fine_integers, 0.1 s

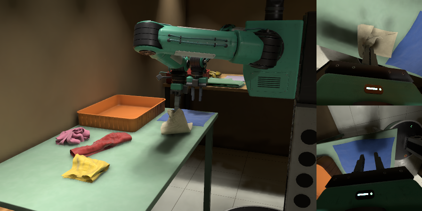R 428 -235 85, 0 0 -100, -100 1 0, 30. L 437 96 108, 1 14 -99, 9 -99 -14, 2. Base. Camera 19 1396 489, 35 -90 -26, -93 -36 -1
42839,-23490,8528,-22074,22309,48,2990,43717,9553,10845,-29973,-1375,-285,180,0,0,0

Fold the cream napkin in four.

42840,-23485,8523,-22075,22311,42,2990,43740,9693,10875,-29963,-1373,-283,336,-2,-1,-1
